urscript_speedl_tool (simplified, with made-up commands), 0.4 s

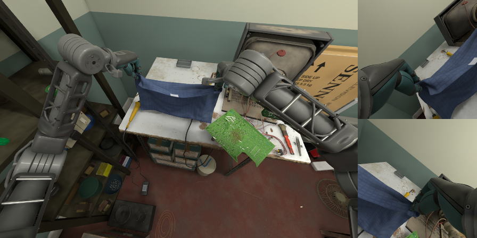R 153 332 391, 5 96 26, 11 -26 96, 0, tips 21 39 125, 21 53 126, 5 45 124, -13 47 122. L -174 331 453, 5 96 27, -41 27 -87, 0, tips 15 -41 125, 22 -53 126, 5 -48 124, -13 -47 121. Base. Head 8 55. Camera 1320, 0 82 57, 100 0 0

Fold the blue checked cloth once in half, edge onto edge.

right: speedl(in_tool([-0.005, 0.083, 0.152, -0.29, -0.03, 0.00]), a=5)
right: rq_move(255)
right: set_thumb([0.000, 0.000, 0.000])
right: set_index([0.000, 0.000, 0.000])
right: set_middle([0.000, 0.000, 0.000])
right: set_ring([0.000, 0.000, 0.000])
left: speedl(in_tool([-0.020, -0.079, 0.152, 0.29, -0.07, 0.00]), a=5)
left: rq_move(255)
left: set_thumb([0.000, 0.000, 0.000])
left: set_index([0.000, 0.000, 0.000])
left: set_middle([0.000, 0.000, 0.000])
left: set_ring([0.000, 0.000, 0.000])
set_base([0.000, 0.000, 0.000])
set_head([0.00, 0.00])
